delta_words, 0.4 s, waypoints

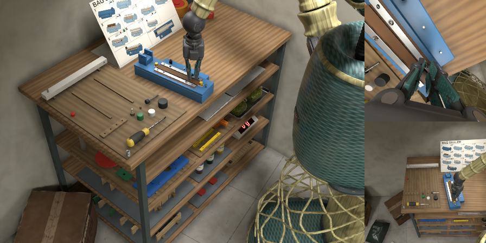R 48 1193 1491, 0 100 -5, 100 0 4, 15. Base. Camera 1276, 0 70 71, 100 0 0

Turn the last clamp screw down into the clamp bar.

R right 6 down 1 away 3 ccw 52 B500500500
